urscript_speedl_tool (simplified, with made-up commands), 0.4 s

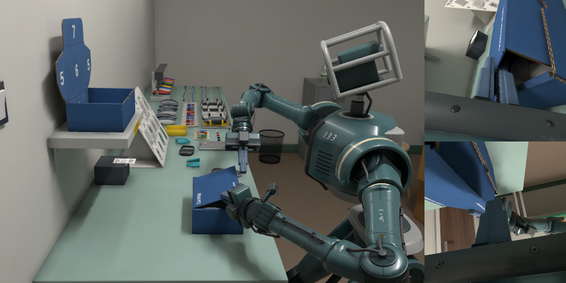R 109 473 1212, 1 71 -71, 100 1 2, 0. L 53 515 1096, -46 15 87, 34 94 2, 5. Base. Camera 627, 1 30 95, 100 -2 0

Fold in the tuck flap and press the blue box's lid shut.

right: speedl(in_tool([0.003, -0.065, -0.001, 0.00, -0.01, 0.01]), a=5)
right: rq_move(255)
left: speedl(in_tool([0.000, 0.000, 0.000, 0.00, 0.00, 0.00]), a=5)
left: rq_move(254)
set_base([0.000, 0.000, 0.000])
